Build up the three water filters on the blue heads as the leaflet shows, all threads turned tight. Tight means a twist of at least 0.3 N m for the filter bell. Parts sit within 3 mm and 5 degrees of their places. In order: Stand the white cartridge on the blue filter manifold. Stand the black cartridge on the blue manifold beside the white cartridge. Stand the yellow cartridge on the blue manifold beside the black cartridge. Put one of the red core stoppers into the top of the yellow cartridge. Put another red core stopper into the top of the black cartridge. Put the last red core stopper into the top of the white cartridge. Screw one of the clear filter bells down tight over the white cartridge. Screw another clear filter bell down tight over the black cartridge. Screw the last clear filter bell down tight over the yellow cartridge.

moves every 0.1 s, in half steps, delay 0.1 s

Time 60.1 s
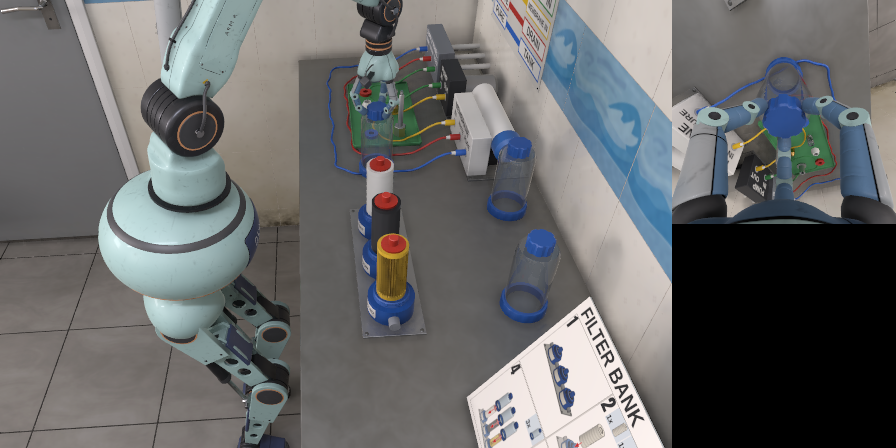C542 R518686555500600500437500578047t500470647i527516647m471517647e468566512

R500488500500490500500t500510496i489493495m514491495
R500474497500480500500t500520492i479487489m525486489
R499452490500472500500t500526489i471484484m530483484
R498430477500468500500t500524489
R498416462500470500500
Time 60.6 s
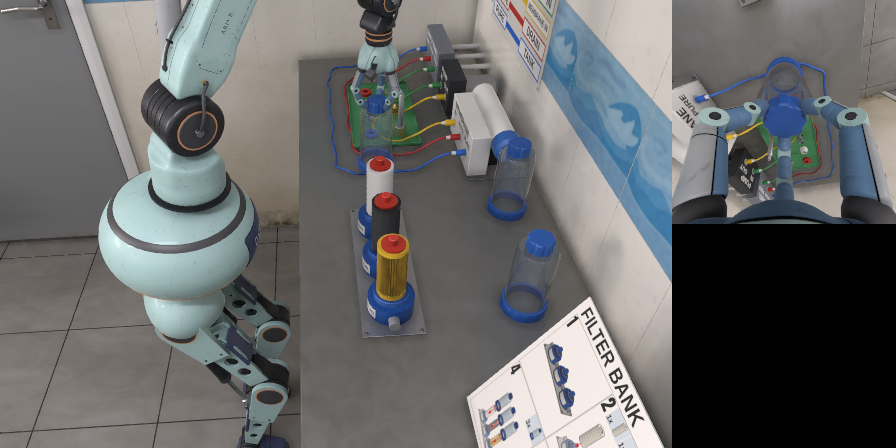C542 R518676552500600500423500564043t500473646i525515646m473516646e464562507

R497414449501472501500
R499414442501472501500
R499414436500474500500
R498418435500476500500
R498420432499476501500
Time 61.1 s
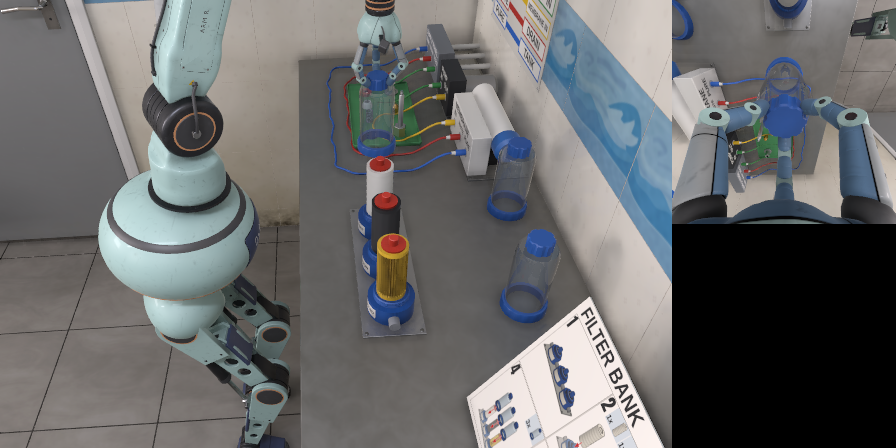C542 R518655538500600501411500545043t500473646i525515646m473516646e453555496

R498422429499478501500
R498426429499480499500
R498426423499480499500
R497432422499482501500
R498438418499484501500
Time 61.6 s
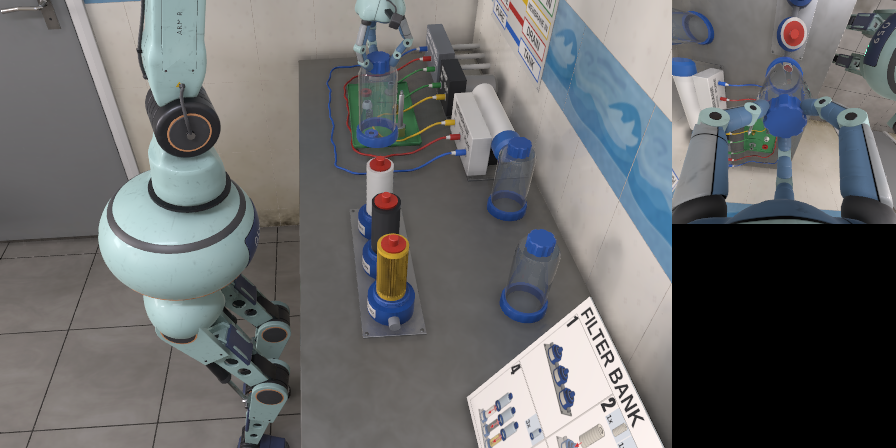C542 R517633516500600501403500524043t500473646i525515646m473516646e437550485

R498450418499484501500
R498478423500482500500
R499508436499482499500
R500526462497482500500
R501528486499484501500
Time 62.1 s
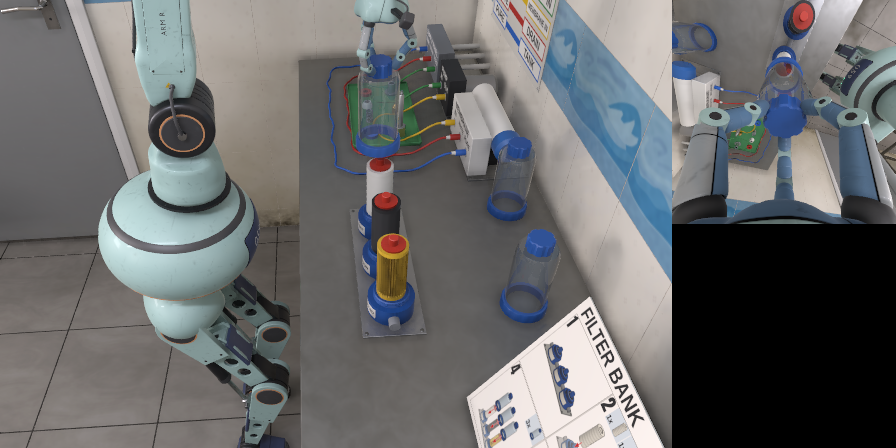C542 R516629498500600500400500508043t500473646i525515646m473516646e432549483

R501518499
hold
hold
hold
hold
R501514499499500499500
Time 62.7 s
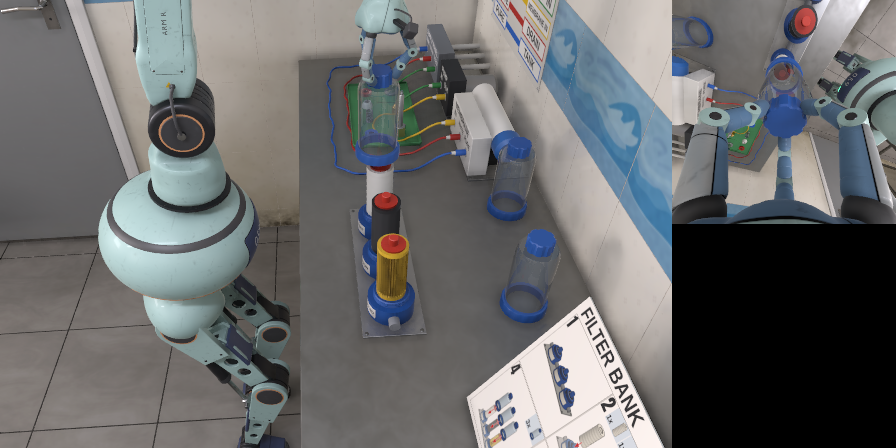C542 R516632498500600500400500504043t500473646i525515646m473516646e432550483

R504532499
R506556500
R504578499
R501584499
R500584500500500497500
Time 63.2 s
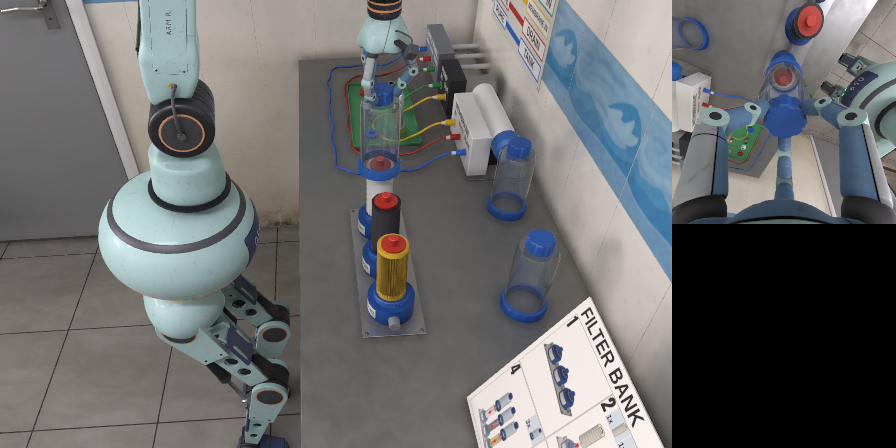C542 R517646497500600500400500504043t500473646i525515646m473516646e438550484

R500582500
R500578500
R500566500500500500500
R500552500
R497536500
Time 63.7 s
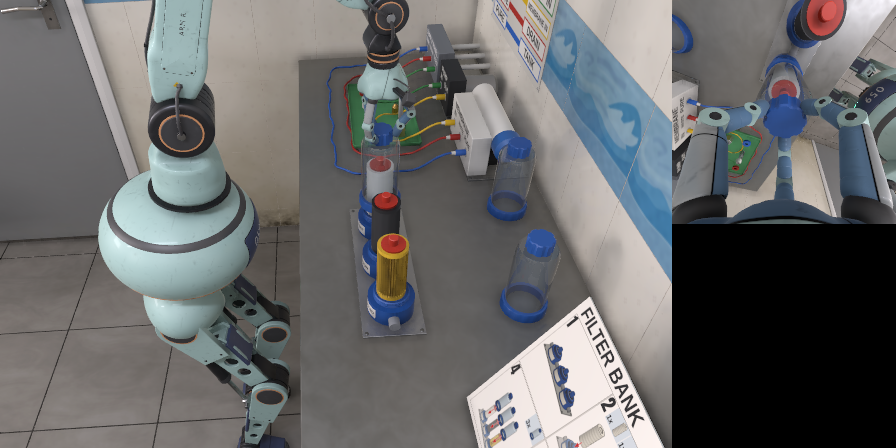C542 R517667497501600500400501504043t500473646i525515646m473516646e448553486

R497522500
R500514500
R500510500
R500506500
hold
